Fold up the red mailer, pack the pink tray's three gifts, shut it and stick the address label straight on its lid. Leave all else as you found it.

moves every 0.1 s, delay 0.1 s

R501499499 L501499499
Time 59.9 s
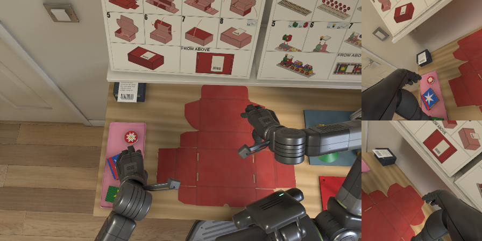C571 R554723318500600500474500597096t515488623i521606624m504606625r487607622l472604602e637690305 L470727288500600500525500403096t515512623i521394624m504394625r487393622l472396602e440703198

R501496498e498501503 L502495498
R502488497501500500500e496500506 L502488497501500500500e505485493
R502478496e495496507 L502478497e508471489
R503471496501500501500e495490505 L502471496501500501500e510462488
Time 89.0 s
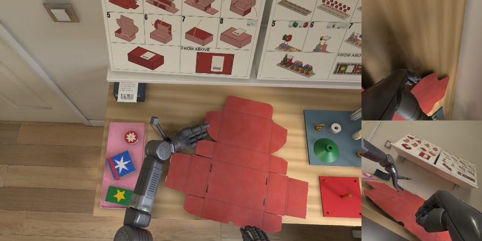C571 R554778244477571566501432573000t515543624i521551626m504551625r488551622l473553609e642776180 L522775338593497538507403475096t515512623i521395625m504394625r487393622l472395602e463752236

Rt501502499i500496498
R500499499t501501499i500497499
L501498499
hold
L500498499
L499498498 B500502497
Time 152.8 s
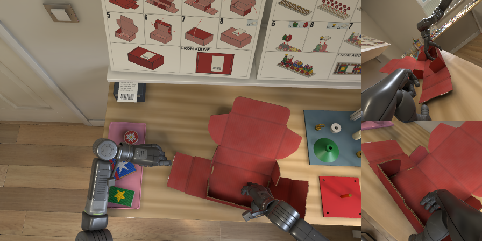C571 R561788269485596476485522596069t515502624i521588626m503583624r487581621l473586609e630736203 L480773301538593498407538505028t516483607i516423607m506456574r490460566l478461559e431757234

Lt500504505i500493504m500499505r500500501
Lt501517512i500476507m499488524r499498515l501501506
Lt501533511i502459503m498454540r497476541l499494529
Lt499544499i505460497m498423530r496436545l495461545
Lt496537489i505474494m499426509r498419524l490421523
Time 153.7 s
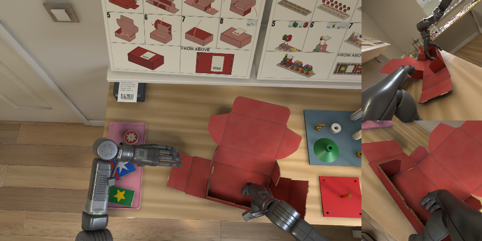C571 R561788269485596476485522596069t515502624i521588626m503583624r487581621l473586609e630736203 L480773301537593498407538505096t514536607i521371608m504370609r488378610l468381590e431757234

L502500505497493499500t500492507i500509508m500510508r499507507l503509509
L503501511494487498500t500488510i500512510m500512510r500511509l502509509
L503502513492483498500t500488509i500512509m500511509r500505504l500504504
L504501514491482497500t500492505i500507505m500505504r500505503l500502502
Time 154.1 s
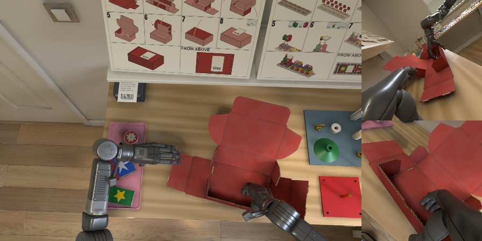C571 R561788269485596476485522596069t515502624i521588626m503583624r487581621l473586609e630736203 L481773304539592497408539493096t515527615i521380616m504380617r488381615l472386596e432758234

L505501513491481497500t500498502i500503501m500501500r500503502
L505501513491481497500t500496501i500507503m500504501
L504501512491482498500t500504497i500501500m500502501
L504500511491482497500t500500499
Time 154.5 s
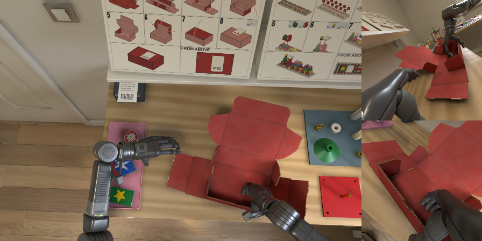C571 R561788269485596476485522596069t515502624i521588626m503583624r487581621l473586609e630736203 L483774309543590496415540466096t515520619i521388620m504385620r488385617l472388597e432759232

L504501511491482497500t500494502i500501500m500501500
L504501510490482497500t500483506i500507503m500504501
L504501510490483497500t500500501i500499500m500499500
L505501509490483497500t500499500i500499500m500501500
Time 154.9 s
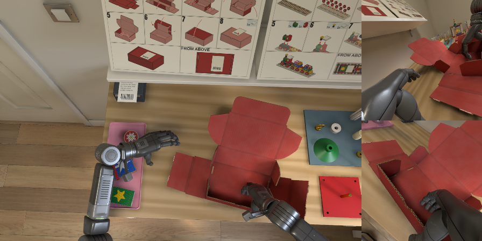C571 R561788269485596476485522596069t515502624i521588626m503583624r487581621l473586609e630736203 L484775313547588495426537445096t515515620i521389620m504387621r488385617l472388597e432761231

L505501509490483496500t500509497i501495498m500497499
L505501509490483496500
L505501509489483496500m500498500
L506501508489483496500
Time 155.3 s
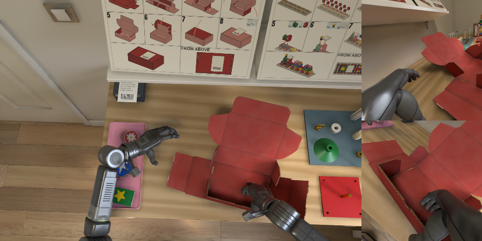C571 R561788269485596476485522596069t515502624i521588626m503583624r487581621l473586609e630736203 L486775317553585495442531425096t515519619i521387620m504385620r488385617l472388597e431762229

L506501508489483496500
L506501507489484496500
L506500507488484496500
L507500507488484495500
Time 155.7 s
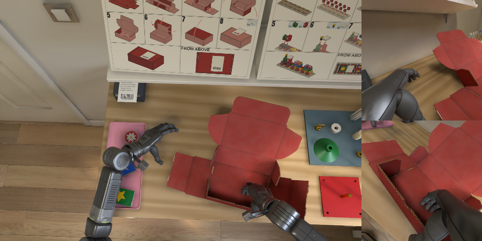C571 R561788269485596476485522596069t515502624i521588626m503583624r487581621l473586609e630736203 L488776320558581495462521410096t515521619i521386619m504385621r488385617l472388597e431762229

L508500506488484495500
L508501506488485494500
L509501505488486494500
L510501505487486493500
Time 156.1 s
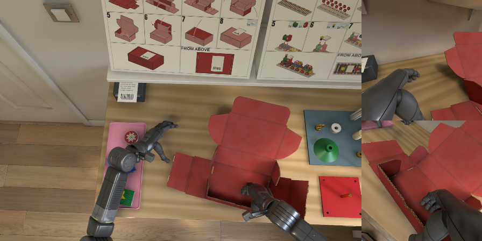C571 R561788269485596476485522596069t515502624i521588626m503583624r487581621l473586609e630736203 L491776323565576495483507402096t515521619i521386619m504385621r488385617l472388597e432762230

L511500504487486493500
L512501503486487492500
L514501502486488491500
L516501501486489490500
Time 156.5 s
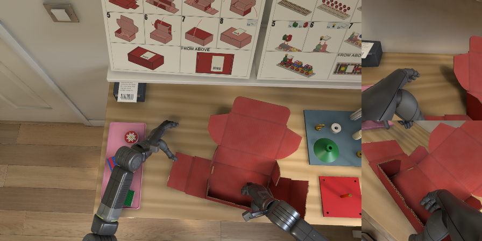C571 R561788269485596476485522596069t515502624i521588626m503583624r487581621l473586609e630736203 L496777324574567494503488401096t515521619i521386619m504385621r488385617l472388597e436764232

L518501500486490489500
L521502498486492488500
L525501496487493487500
L529501494487496486500
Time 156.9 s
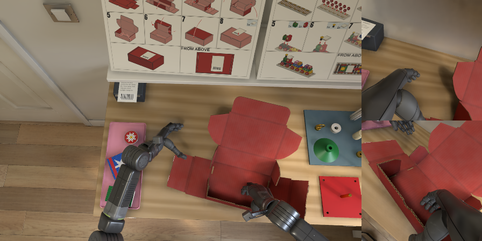C571 R561788269485596476485522596069t515502624i521588626m503583624r487581621l473586609e630736203 L502777325583556493512471405096t515521619i521386619m504385621r488385617l472388597e439766233

L536501490488499485500
L541501487489503486500e519510503
L548500483490506488500e521509504
L550498481492507491500
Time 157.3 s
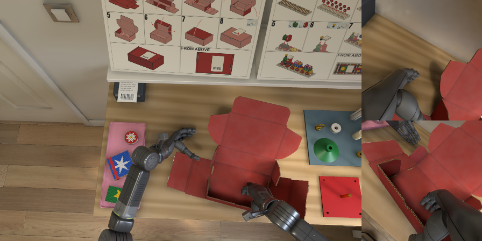C571 R561788269485596476485522596069t515502624i521588626m503583624r487581621l473586609e630736203 L515777321592537487506454411096t515521619i521386619m504385621r488385617l472388597e446770234

L550498479495508494500
L544496478499507496500
L524493475505506496500
L505491471511505496500
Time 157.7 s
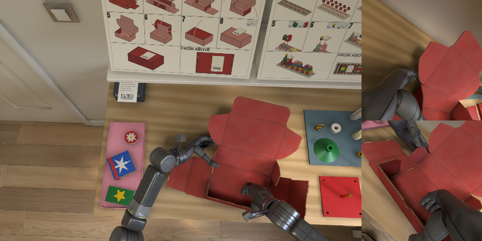C571 R561788269485596476485522596069t515502624i521588626m503583624r487581621l473586609e630736203 L534776313593527476493447415096t515521619i521386619m504385621r488385617l472388597e454773235

L492493468515505495500
L490498469516505495500
L491504473516505496500
L493507478515504496500
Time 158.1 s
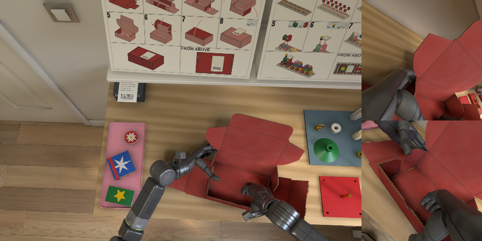C571 R561788269485596476485522596069t515502624i521588626m503583624r487581621l473586609e630736203 L534774302593526474485463408096t515521619i521385619m504385621r488385617l472388597e449778225

L495508485513504496500i500501501
L497508492511503497500
L498506497509503497500i499502501
L499505499508503498500
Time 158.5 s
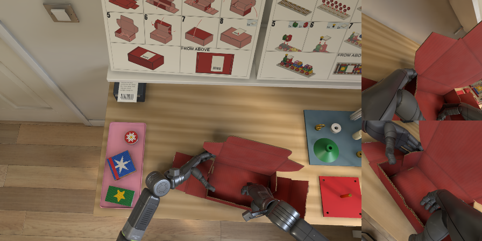C571 R561788269485596476485522596069t515502624i521588626m503583624r487581621l473586609e630736203 L531777296593526475479483404096t515521618i522384619m504385621r488384616l472388597e447782216

L499505500508503498500i499503501
L499505500508502498500
L499505500509502497500
R498505497 L499506499509502498500
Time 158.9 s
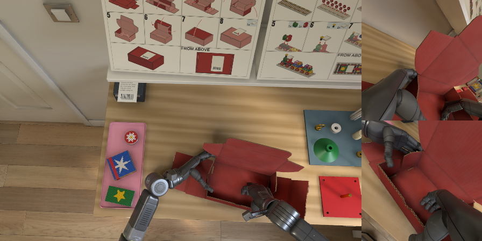C571 R561788269485596476485522596069t515502624i521588626m503583624r487581621l473586609e630736203 L531779296593526474475492403096t519522618i521386619m504385621r488385617l472388597e449783215

R498499497 L500506499t492499500
R498489497 L500505499503501500500t489499499
R499469497t500502500m501505501r500505501 Lt486499499
R500449499t500504500i500498500m501499500r500504500l500503500 Lt482499499
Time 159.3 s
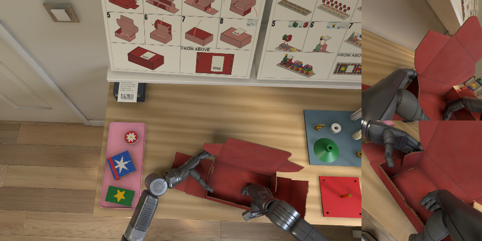C571 R560787268485595474485523596070t515503624i521589626m503587625r487583621l473586609e630736203 L530779296593526474474499404096t528521618i521386619m504385621r488385617l472388597e450784214

R503440499500498500500t500508500i500495500m500497500e505468504 Lt479498500
R503451499501498500500t500502500i500501500m500499500 L501504498t478498500
R503472499i500500499 Lt477498500
Ri500501500m500501500 Lt477498499i501501500
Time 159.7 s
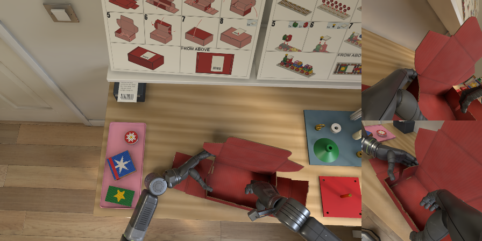C571 R561768268485595474483523596063t516508624i521586626m504586625r487587621l472589609e631726205 L530779296593526474474499404096t525521617i520386619m504385621r488385617l472388597e450784215

Lt477498499
L500499500500500500500t477497498
Lt480497499
hold
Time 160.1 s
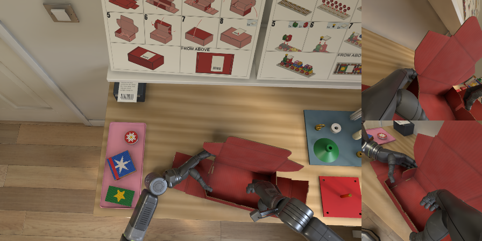C571 R561766268485595474483523596065t515507624i521587626m504587625r487587621l472589609e631725205 L530778296593526474474496404096t516521618i521386619m504385621r488385617l472388597e449783215

Lt486498499
Lt483498498
L500503498
R501496498 L501507497504501499500
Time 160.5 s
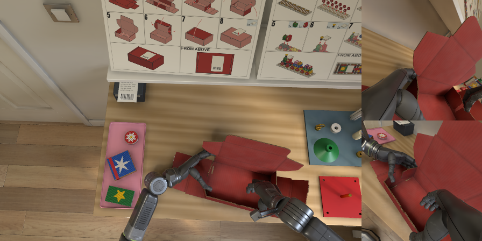C571 R561766268485595474483523596065t515507624i521587626m504587625r487587621l472589609e631725205 L530778297593526474474496404096t514521618i520386619m504385621r488385617l472388597e449783215

R503491498500499500500 L501511496507501498500i502500501
R512488498503495500500 L500513495507501498500t484498499
R523488498507489499500 L500512495506501499500t481498498
R532490498510484499500
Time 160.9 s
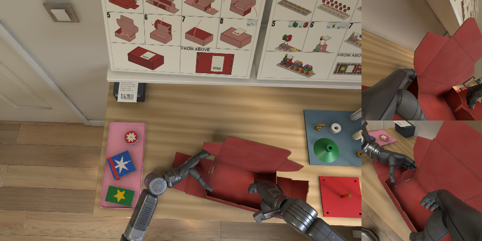C571 R564763268486596476479521596065t515507624i521587626m504587625r487587621l472589609e633724204 L530778296593525474474499404096t521520619i521385619m504385621r488385617l472388597e450784215

R534492499511482499500 Lt475498497
R534494499511482499500 Lt473499496
R535495498511482499500 Lt472499496
R535496498511482499500 Lt471499496i500502500
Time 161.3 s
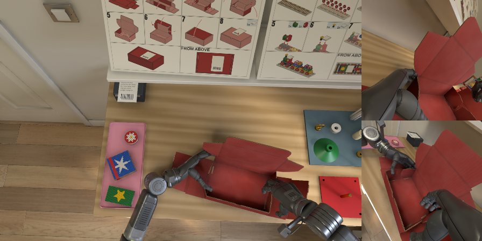C571 R579760268493599489455506589065t515507624i521587626m504587625r487587621l472589609e644726193 L530778296593526474473499404096t521520619i522385619m504385621r488385617l472388597e450784215

R535497497511482499500 Lt474499496
R534498497511483500500 Lt474499496
R535498497510482500500e516505476 Lt473499495
R534499496510482500500 Lt474500495
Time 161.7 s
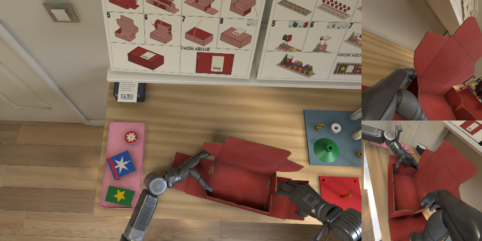C571 R592759267494600502435494576065t515507624i521587626m504587625r487587621l472589609e650728184 L530778296593526474473499404096t520520619i521386619m504385621r488385617l472388597e450784215

R533499495509482501500 Lt476500495
R531500495509481502500 Lt481501496
R530501495509481502500 L501510497t478500496i500500501
R528502495509481502500 Lt479500496
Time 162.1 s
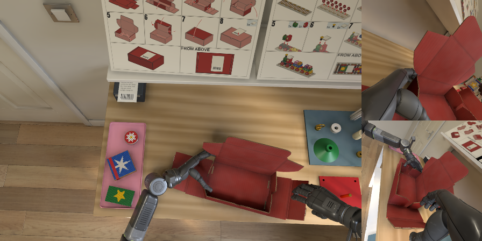C571 R603759266491599512421486559065t515507624i521587626m504587625r487587621l473589609e653731178 L530779296593526474474499404096t519521618i522386619m504385621r488385617l472388597e450784215

R528503494508481502500 Lt480500496
R531505494508482504500 Lt481500496i499502500
R534508494508482506500 Lt482500496
R531518495506487506500 Lt484500497
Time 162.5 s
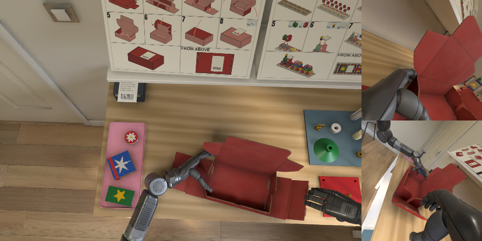C571 R615761264482596520410476536065t515507624i521587626m504587625r487587621l472589609e654735175 L530779296593526475474500404096t520522618i521385619m504385621r488385617l472388597e450784214

R522529496502493504500e497511498 Lt486501497
R514538498500498503500e497513498 Lt488501497
R508541498e495514499 Lt490502497i500502501
R505530498499500501500e495512500 Lt505500502i500500501
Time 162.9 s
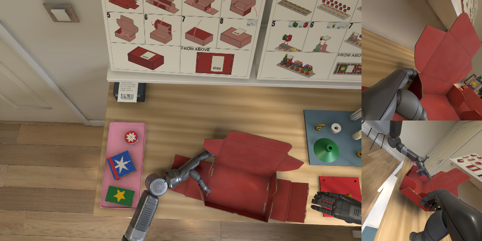C571 R623772263474594521409469527065t515507624i521587626m504587625r487587621l472589609e653739174 L530781296593527474473501404096t509522615i521386619m504385621r488385617l472388597e450785214

R502514498e497505500 Lt507499503
R500503499500500500500 Lt505499502
Lt501499501
Lt500499500i501500500
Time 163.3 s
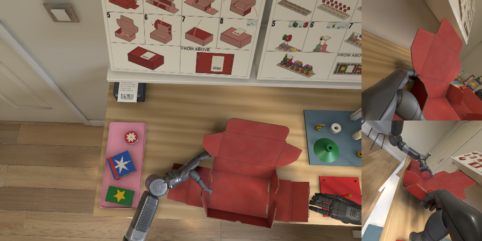C571 R624778262474594520409469527065t515507624i521587626m504587625r487587621l472589609e652743174 L530781296593526475473503404096t515521618i520386620m504385621r488385617l472388597e451785213

hold
hold
R500498499 L499499499i501500499
hold
hold
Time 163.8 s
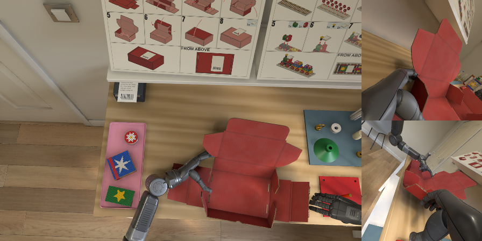C571 R624778262474594520409469527065t515507624i521587626m504587625r487587621l473589609e652742174 L530781296593526475473503404096t515520618i521386619m504385621r488385617l472388597e451785213

hold
R508494497 L503496498495495501500
R514485496t500497500i500503500m500503500r500503500l500503499 L507492496490490502500
R512465497501496498500t500492500i500508500m500508500r500509500l500507497 L508490495487487503500
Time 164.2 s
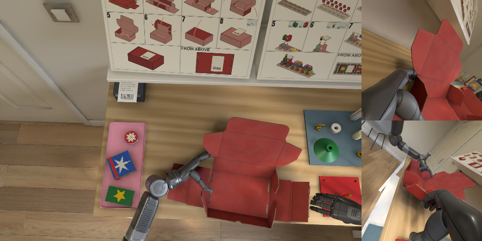C571 R625777262474594520409469527066t515506624i521587626m504587625r487587621l473589609e652742173 L531781296594526477477499403096t515520618i522386619m504385621r488385617l472388597e451785212

R502452499501493496500t500487500i500514500m500514500r500514500l500510496 L506491495487488502500i499500500
R487455501498499494500t500484498i500512499m500516500r500515500l500511495 L501493498485489502500
R474470500494508492500i500509498r500510500 L496495503485490502500t500498502i500500501m500504502r500503502l500502502
R466484498492515492500t500494499i500505499r500506500l499506497e507487493 L483496514487492503500t500496503i500503502m500506503r500505503l500504503
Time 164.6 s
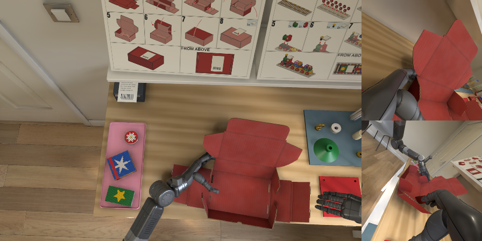C571 R625762262479596519407475525096t515491624i521601626m504603625r487603622l473600605e653735176 L533778295596526487492480402096t515520618i521386619m504385621r488385617l472388597e448785211

R465490498492518494500e506488494 L470498525491494504500t500493504i500506504m500508504r500507504l500506504
R464494498492519496500 L460499532496494506500t500489505i500510506m500511503r500511503l500509506
R463496498492519497500 L458499534502493508500t500489504i500511505m500512502r500512502l500511506
R462497497492520498500 L459498533507493509500t500490503i500513503m500510501r500510501
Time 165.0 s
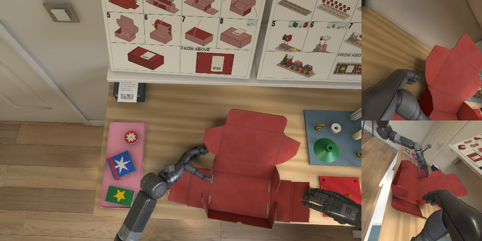C571 R612758261490599511413486548096t515488623i521606624m504606625r487607622l472604602e655731174 L522777305595530493503470405096t515512623i521392623m504396625r488395621l472396602e445781216

R462498496493520500500 L461496531510493509500t500492501i500512501m500512500r500511500l501505503
R462500495493520502500 L468495519512499509500i500507499m500512500r500512500l500501501
R462501494494520503500 L477494505514505508500t500493499i500504498m500512500r500512500
R462503493494520504500 L484493495515511506500t500490500i500506499m500512500r500512500l500503501
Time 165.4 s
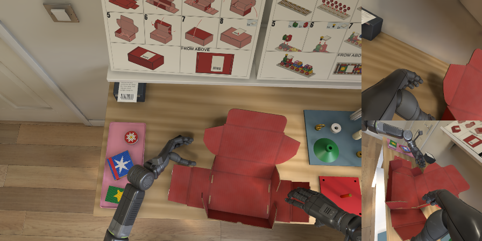C571 R595758260492600503432493573096t515488623i521606624m504606625r487607622l472604602e655728176 L507776315590543502509487401075t515501625i521408626m504413625r488412621l472402606e438775219

R461504493494520504500 L488493492514514503500t500490500i500511500m500511500r500511500l501508503
R462506492494521505500e493499513 L490493491513515501500t500489500i500512500m500505500r500505500l501509503
R462508492495521505500e491500514 L492493490513516501500t500490500i500510500m500503500r500504500l500509502
R464513492495521505500 L494493490513517501500t500492500i500505500l500507501
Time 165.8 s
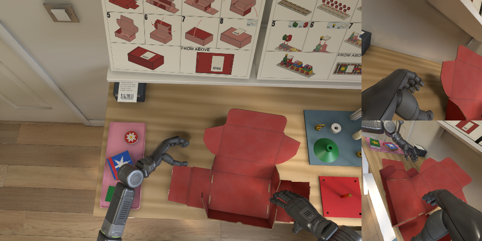C571 R580761257487599498454496589096t515488623i521606624m504606625r487607622l472604602e652728181 L502775312589546493490504401051t515488625i521421625m504422625r488421622l473412609e436774218

R466519492494519505500 L494492490513517500500t500498500m500502500l500508500
R477535495494513504500 L495493490513517500500t501489498i500507499m500504499
R489548499494507502500 L495492489513516499500t500501500i500501500m500501500l500502500
R498551501495502500500 L496492489513516500500t499500500i500499500m500499500l500501500
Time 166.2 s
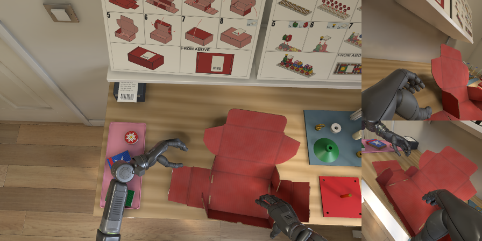C571 R570770255482598494471500596096t515488623i521606624m504606625r487607622l472604602e648732185 L500772309586548483471519406040t515480624i521426625m504425625r488423622l473420609e437774220

R500544501496501499500 L496492488512517500500t500504500
R500534501496500499500 L496492488512517500500t500501500
R500526503496500499500t500503501i500492502m500497500r500497500l500498501e494506506 L495492488512517500500
R501515504496500498500t500501500i500487501m500491500r500491500l500494503e494501508 L496493487512517500500
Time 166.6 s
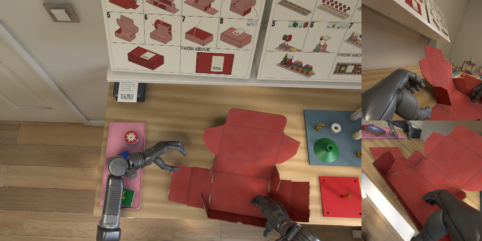C571 R570787256483598488472507596096t515487623i521606624m504606625r487607622l472604602e645741185 L498770304582551473452534419045t515483624i521423625m504423625r488423622l473420609e439773223

R501506505496500498500i500485501m500487500r500488500l500492504e494498509 L496492487512517500500
R500504504495500499500i500495500m500486501r500488500e494498509 L497493486513516500500
R500504504495500499500t499503501m499498501r500495500l500495502e494498509 L496493484513515501500
R500504504495500499500t499512503i500498500m499499501r500495500l500496502 L497494479514511503500
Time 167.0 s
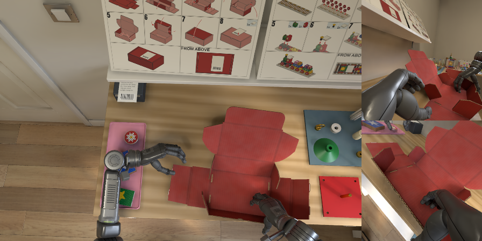C571 R570788259484597484472511595092t516487623i521593625m505596624r488593622l472595607e643740189 L496768298574557464435547441045t515484624i521423625m504423625r488423622l473420609e440770228

R499504505494500498500t500518504i500494501m499500501 L497494475514505505500
R498505507494500499500t500518503i500493500m499500501 L497498476510497509500
R497505509495500498500t500507501i500499500m499503501 L498501480506490512500
R497505510495501499500t500501500 L499503485502486513500
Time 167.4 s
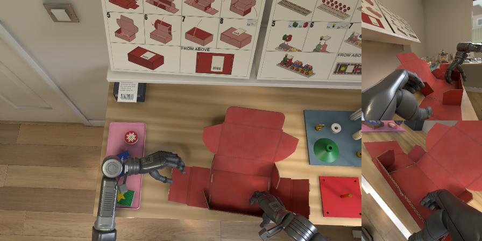C571 R569788261485597480472515595071t515503626i521587626m505590625r488589621l472593608e641739192 L494767290568568472430549449045t515484624i521423625m504423625r488423622l473420609e436771223

R497505511495500499500t500503499i500498500m499503501r500497500l500495501 L501503487500485513500
R496505511495500499500 L501503490499484513500
R496505512495500499500i500496500m499504501 L502503492498484513500
R495505513495500499500t500505500i500495500m499503501r500498501l500496500 L502504493497484512500
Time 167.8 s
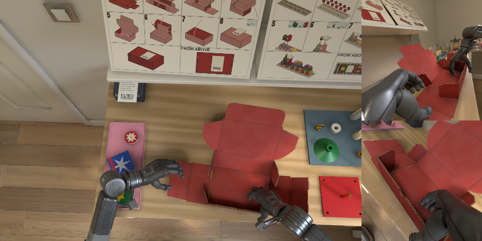C571 R567788265487596476472519594065t515505625i521585626m505585624r487584621l472588609e637738196 L494769286559579485434537435045t515484624i521423625m504423625r488423622l473420609e428771212

R495505513495500499500t500506500i500494500m499503501r500497501l500495500 L502504493497483511500
R497505508t500507500i500494500m500502501r500497501l500495500 L502504494497483511500
R500505503t500504500i500498500m500503501 L502504495497483511500
Rt499501500 L503504495497483511500
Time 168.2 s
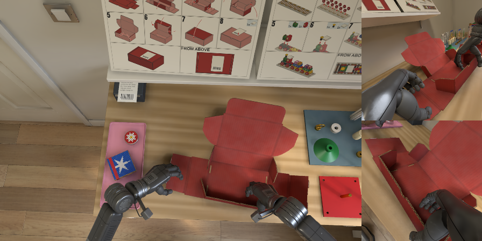C571 R566788270488596474473522594058t516508625i521579626m504583624r487581621l472582609e632737201 L494772284547588495448523418045t515484624i521423625m504423625r488423622l473420609e422767206

Rt499500500i500502500m500504501 L504505495497483511500
R501505499t499500500 L503505496496483510500
Rt499500500m500505501 L503504497496483510500
Rt499500500i500501500 L503504497496482510500
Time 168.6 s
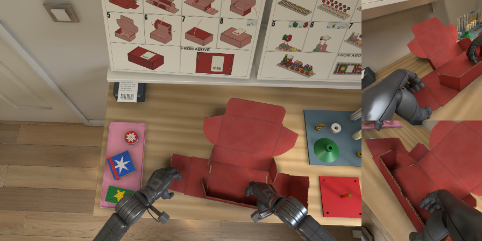C571 R566788270488596474473522594061t516506625i521580626m504583624r488580621l472582609e632737201 L494774282537593500463514408045t515484624i521423625m504423625r488423622l473420609e421766206

Rt499500500 L503504497497482510500
L503505498496482510500
Ri500501500 L504505498496482509500
L504505498496482509500
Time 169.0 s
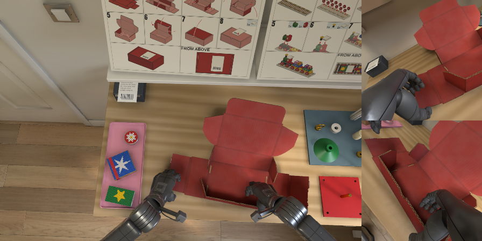C571 R566788270488596474473522594062t516504624i521581626m504582624r488580621l472582609e632737201 L495776281522597502488505401045t515484624i521423625m504423625r488423622l473420609e423765213

L503505498497483508500
L502503499498489506500
Rt499501500
hold
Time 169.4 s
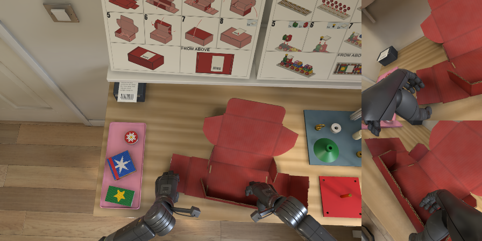C571 R566788270488596474473522594063t516504624i521581626m504582624r488580621l472582609e631737201 L495778281515599503503502400045t515484624i521423625m504423625r488423622l473420609e427766219

L501499500500500500500
hold
Ri500501500r500501500l500501500 L504504500500496500500
R501506499t499502500i500502500r500503500l500503500 L508513499499490500500
R501507500t499503500i500504500m500504501r500506500l500505500 L513520501498485499500
